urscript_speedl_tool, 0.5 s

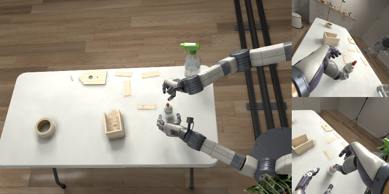R -45 1300 724, -31 94 -16, -46 0 89, 17, tips 15 24 124, 16 69 125, 6 43 74, -10 40 66, -21 39 60. L -41 1388 648, -8 50 86, 100 0 9, 74, tips 15 -3 125, 21 -91 126, 4 -91 125, -12 -92 122, -27 -94 108. Camera 2268, -10 87 48, 99 11 0

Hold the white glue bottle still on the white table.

speedl(in_tool([-0.026, 0.000, 0.070, 0.00, 0.00, 0.00]), a=5) # right
rq_move(209) # right
set_thumb([0.000, 0.000, 0.000]) # right
set_index([0.000, 0.000, 0.000]) # right
set_middle([0.000, 0.000, 0.000]) # right
set_ring([0.000, 0.000, 0.000]) # right
set_little([0.000, 0.000, 0.000]) # right
speedl(in_tool([-0.062, 0.001, 0.037, 0.00, 0.00, 0.00]), a=5) # left
rq_move(58) # left
set_thumb([0.000, 0.000, 0.000]) # left
set_index([0.000, 0.000, 0.000]) # left
set_middle([0.000, 0.000, 0.000]) # left
set_ring([0.000, 0.000, 0.000]) # left
set_little([0.000, 0.000, 0.000]) # left
